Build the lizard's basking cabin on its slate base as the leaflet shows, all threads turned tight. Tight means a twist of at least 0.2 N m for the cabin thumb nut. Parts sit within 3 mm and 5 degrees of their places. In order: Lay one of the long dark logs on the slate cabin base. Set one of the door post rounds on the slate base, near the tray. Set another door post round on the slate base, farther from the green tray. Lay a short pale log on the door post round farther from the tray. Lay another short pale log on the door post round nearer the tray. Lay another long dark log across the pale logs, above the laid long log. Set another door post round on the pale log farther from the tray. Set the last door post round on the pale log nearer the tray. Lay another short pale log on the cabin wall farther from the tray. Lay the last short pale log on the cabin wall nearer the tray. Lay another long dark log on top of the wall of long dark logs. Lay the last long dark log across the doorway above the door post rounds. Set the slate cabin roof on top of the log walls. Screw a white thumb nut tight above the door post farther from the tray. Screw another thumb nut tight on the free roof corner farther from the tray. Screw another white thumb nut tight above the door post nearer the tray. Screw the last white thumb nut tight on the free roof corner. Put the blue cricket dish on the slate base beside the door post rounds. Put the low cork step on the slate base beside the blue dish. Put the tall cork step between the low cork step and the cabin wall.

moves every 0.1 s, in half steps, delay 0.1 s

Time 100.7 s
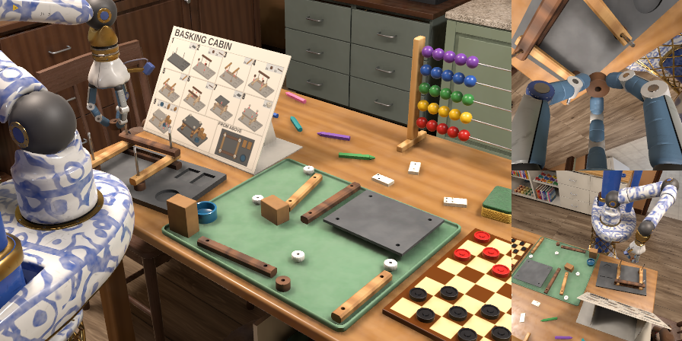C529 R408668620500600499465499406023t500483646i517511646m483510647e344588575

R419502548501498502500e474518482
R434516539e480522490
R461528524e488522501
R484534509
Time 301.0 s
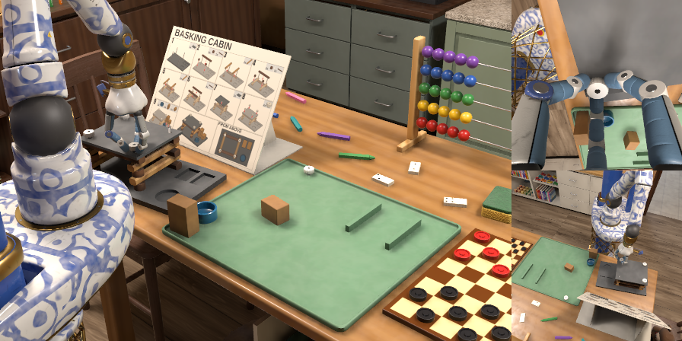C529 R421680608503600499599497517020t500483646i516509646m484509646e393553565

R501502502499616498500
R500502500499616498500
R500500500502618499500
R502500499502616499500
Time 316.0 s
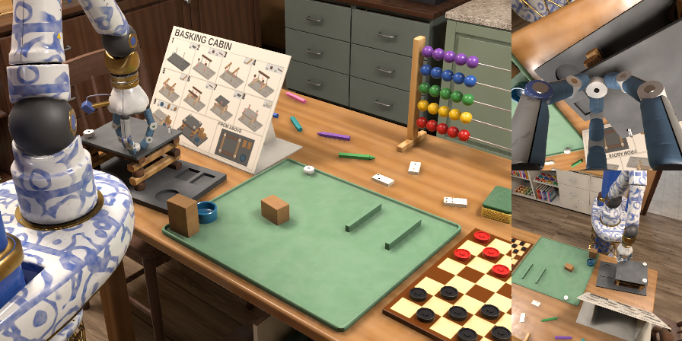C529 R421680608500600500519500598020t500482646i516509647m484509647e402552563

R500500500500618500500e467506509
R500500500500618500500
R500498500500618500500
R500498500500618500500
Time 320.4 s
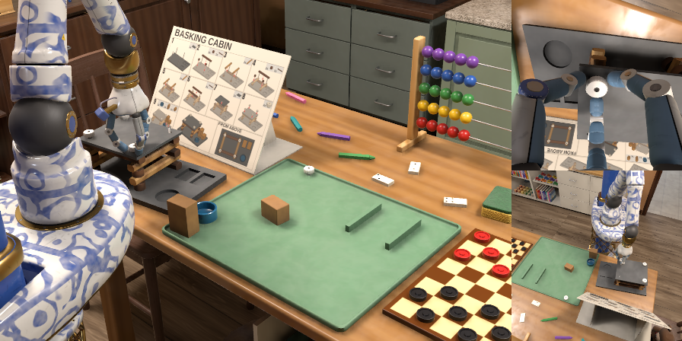C529 R421680608500600501439500579031t500477647i520511646m479512646e407551562

R500500500500384500500
R502498499500384500500
R500498500500382500500
R500500500500384500500
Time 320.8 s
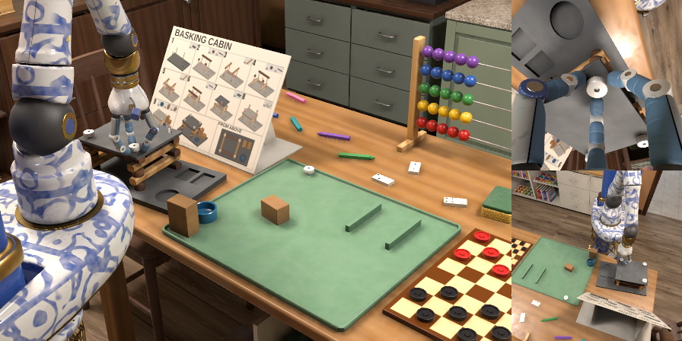C529 R421680608500600501400500506031t500477647i520511646m479512646e412551561

R500500500500384500500
R500500500500384500500
R500500500500396500500
R500500500500414500500
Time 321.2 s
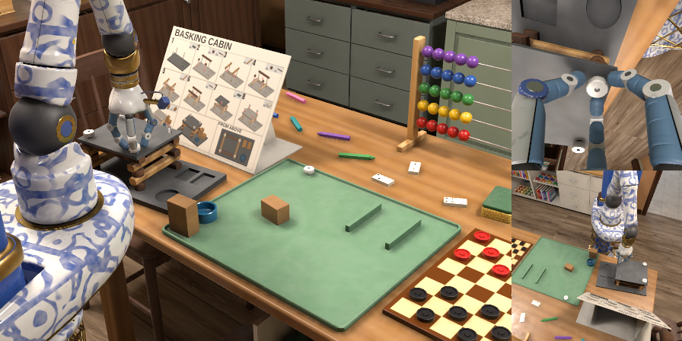C529 R421680608500600500429500429031t500477647i520511646m479512646e417551559

R500500500500440500500t500505500i496498500m504498500
R500500497500468500500e499500498
R502498499500488500500t500505500i496498500
R500498500t500501500i496498500m504498500
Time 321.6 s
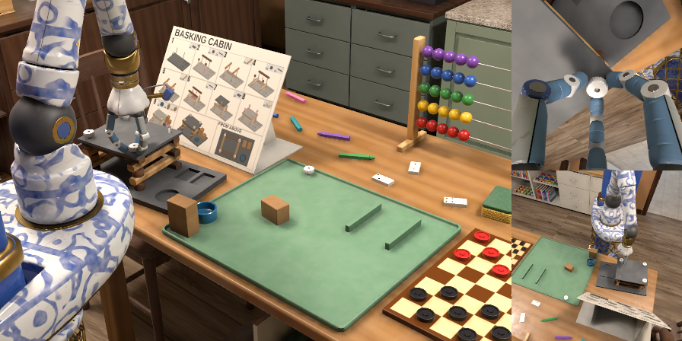C529 R421680608500600500468500405025t500480647i518510647m482510646e420552559

Ri499500500m504498500
Rt500504498i496498498m503498498
Rt500508497i493495496m507496496
R500500500500514500500i492495496
R500500500500538500500
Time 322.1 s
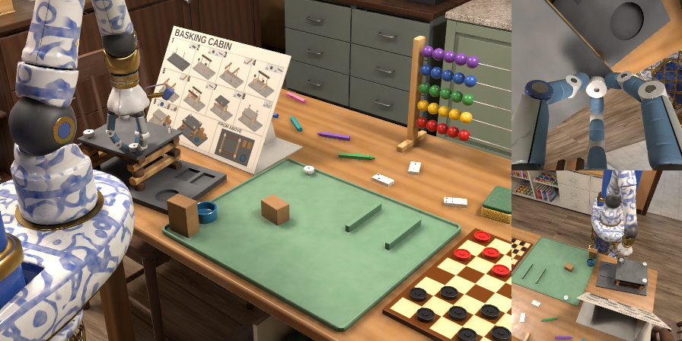C529 R421680608500600500470500405022t500481647i516510647m483510646e419552559

R500498500500568500500i492495496
R500498500500596500500m507495496
R500500500500612500500t500508497i490495495m508494496
R500500500500618500500t500508496i489495494m509493495
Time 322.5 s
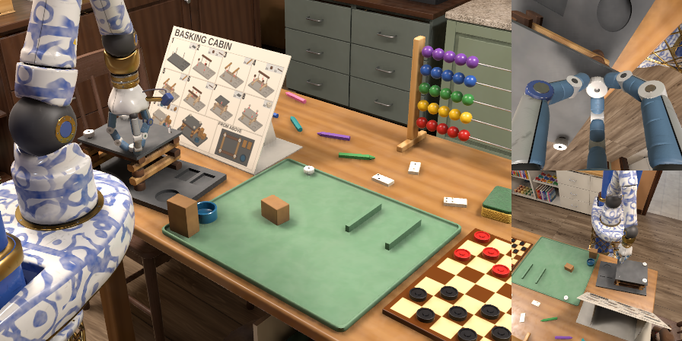C529 R421680608500600500431500428021t500482647i516509647m484510646e417552560

R500498500500618500500t500509496i488494494
R500498500500618500500
R500498500500618500500m509493495
R498498501500618500500
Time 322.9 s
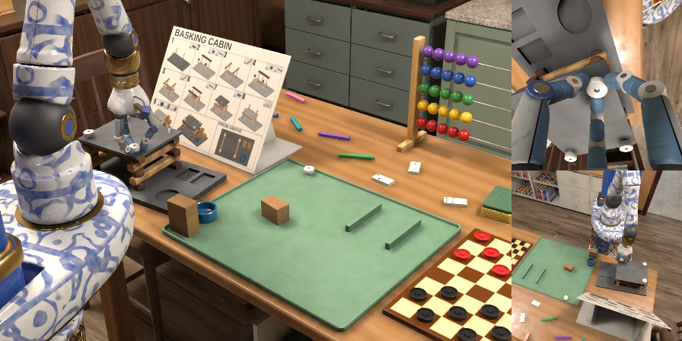C529 R421680608500600500400500505020t500482646i516509646m484510646e412551561

R500498500500618500500
R500498500500618500500e470500507
R500498500500618500500
R500498500500618500500
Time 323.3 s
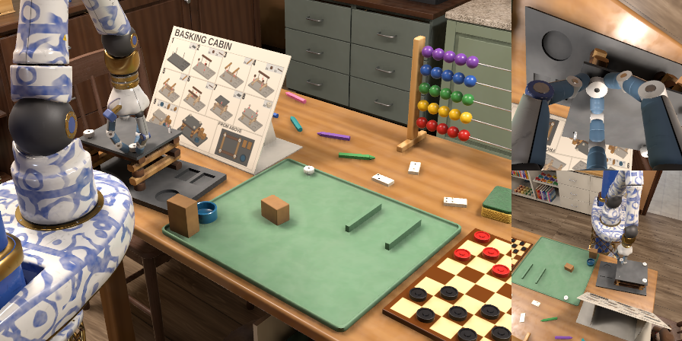C529 R421680608500600500438500579020t500482647i516509646m484510646e407551562

R500498500500618500500
R500498500500618500500
R500498500500616500500
R500498500500618500500
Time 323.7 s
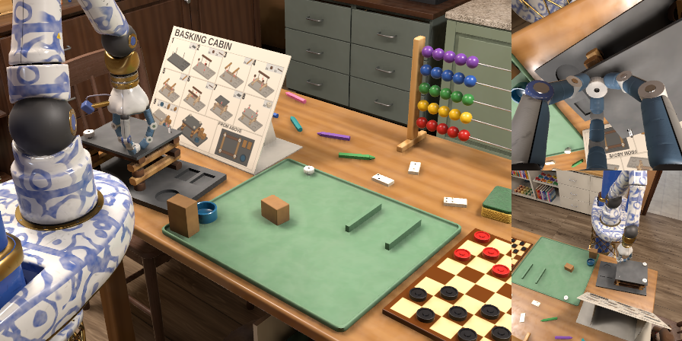C529 R421680608500600500519500598020t500482647i516509646m484510646e402552563

R500498500500618500500
R500498500500616500500e466506508
R500498500500616500500
R500498500500618500500
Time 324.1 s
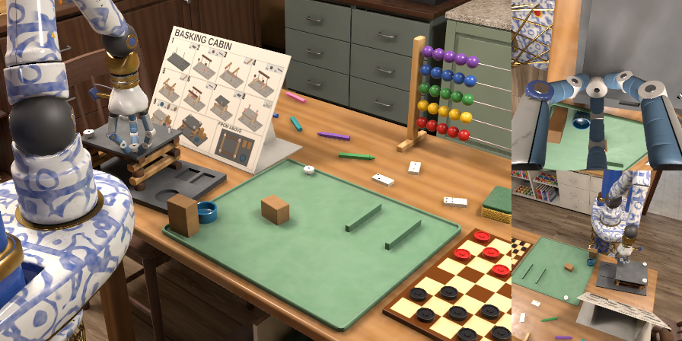C529 R421680608500600500587500550020t500482647i516509646m484510646e396553565

R502498499500620500500
R502498499499618498500
R500498500499616498500i489495495m509492495
R500498500502616499500
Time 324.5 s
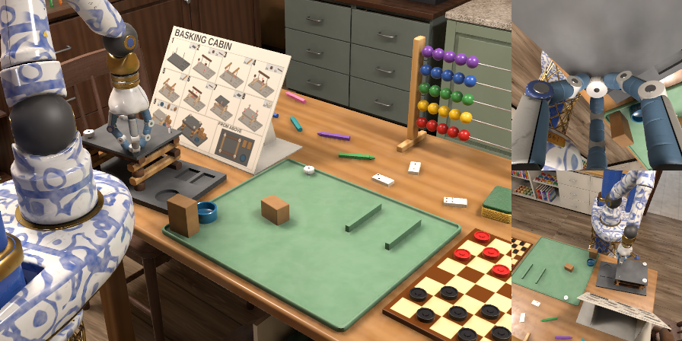C529 R421680608500600500590500457020t500482647i516509646m484510646e387555568

R499498498502618499500e454516512
R499498498500618500500
R500498500500618500500
R502498499500618500500
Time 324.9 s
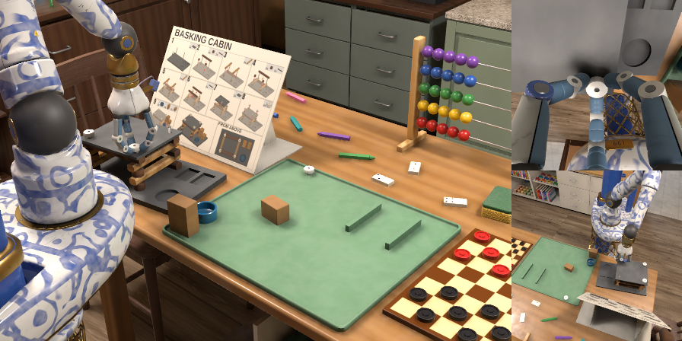C529 R421680608500600500536500407020t500482647i516509646m484509646e381558570

R499498498499618498500
R500498500499616498500
R500498500500606500500t500505498i494497498m505497498
R500498500500586500500t500499500i499500500m500500501
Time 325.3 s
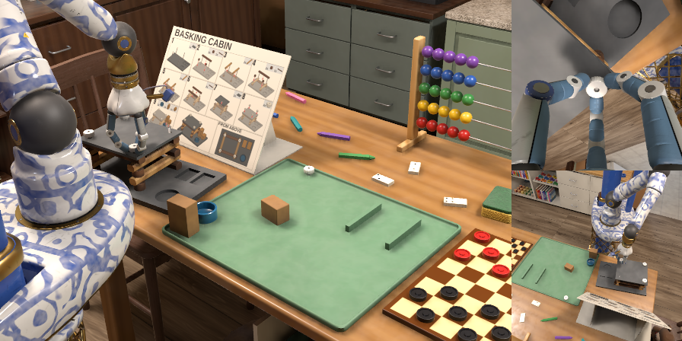C529 R422680608501600500453500412020t500482647i516509646m484509646e371564573

R500498500500556500500i500501500m499500500
R500498500500520500500t500498500i501501500m498500500
R500500500500486500500t500498500i501501499m498500499e502500499
R500500500500456500500t500497499i502502499m497501499
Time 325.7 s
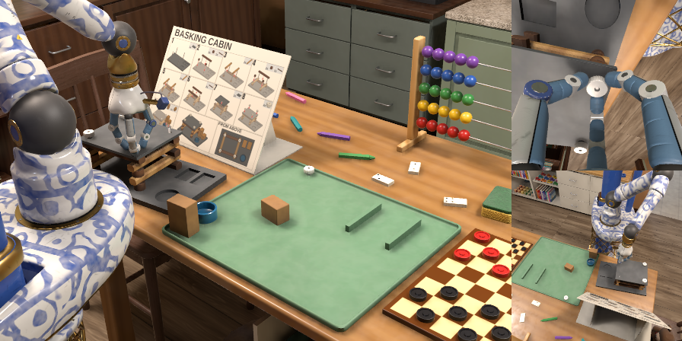C529 R421680608501600500421501439024t500480647i518510647m483510647e367567574

R500500500500428500500t500498500
R502500499500404500500m499500500
R502500499500388500500t500499500m500500501
R499498498500384500500i501500500
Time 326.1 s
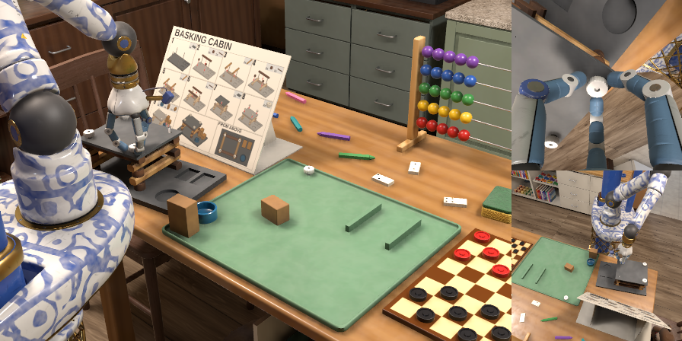C529 R421680608501600500457500410029t500478647i519511646m480511646e372563572

R499498498500384500500m500501500
R500498500500384500500
R501500502500384500500
R500500500500386500500
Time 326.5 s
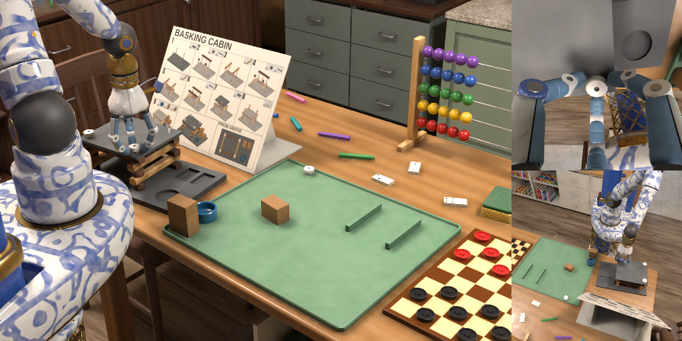C529 R421680608500600500540500408030t500477646i520511646m480511646e381558569

R500498500500384500500
R500498500500384500500
R500498500500384500500e528492491
R500500500498384501500
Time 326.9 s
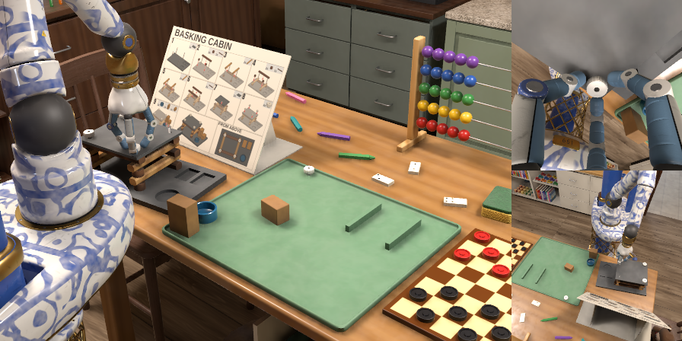C529 R421680608501600500595500469030t500477646i520511646m480512646e390554567

R500500500500384500500
R502500499500384500500
R502498499500384500500
R500498500500384500500
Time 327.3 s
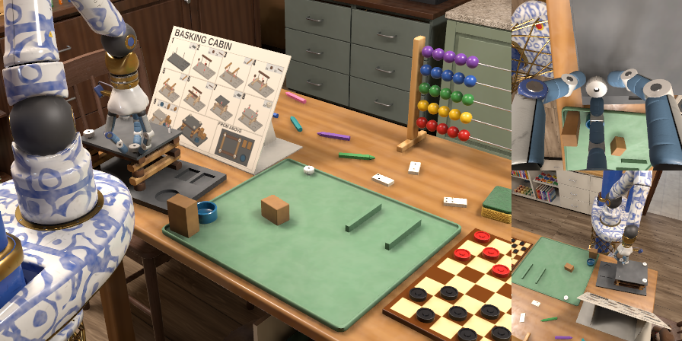C529 R421680608501600500586499550030t500477646i520511646m480512646e396553565

R500500500498384501500
R500500500498384501500
R500500500500394500500
R500500500500412500500
